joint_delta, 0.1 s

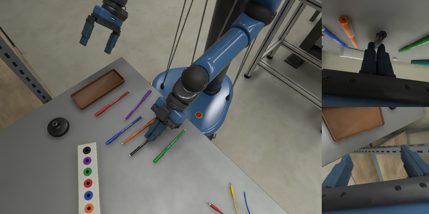R joints -19 -12 115 0 -53 105, 506 -69 107, 72 25 -64, 67 -4 74, 94. L joints 12 -12 100 6 -38 -8, 522 293 24, 76 10 -64, -12 99 1, 7. Torso joints 732. Camera 644 517 651, -29 -40 -87, -82 58 0

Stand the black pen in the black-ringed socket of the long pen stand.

R500501499500500500500 L487511540478429458499
